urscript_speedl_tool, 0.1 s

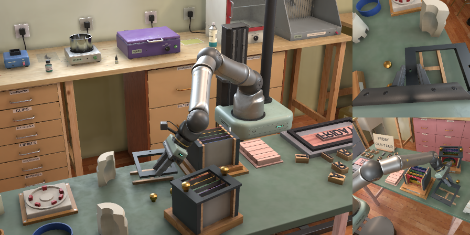R -72 865 1365, -62 77 -16, -24 0 97, 28. Base. Camera 934, 0 44 90, 100 1 0

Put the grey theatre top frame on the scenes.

speedl(in_tool([0.139, -0.001, -0.177, 0.20, 0.00, -0.23]), a=5)
rq_move(212)
set_base([0.000, 0.000, 0.00])
